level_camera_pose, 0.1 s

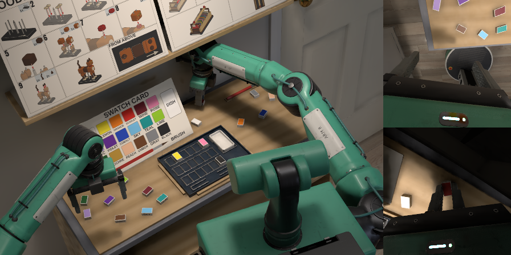R -79 1303 1474, -13 99 3, 29 0 96, 18. L -326 1164 952, 0 100 0, 95 0 32, 110. Base. Camera 1331, -6 70 72, 100 8 0
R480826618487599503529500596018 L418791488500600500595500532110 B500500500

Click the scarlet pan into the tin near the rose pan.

R480822618488599503528500596009
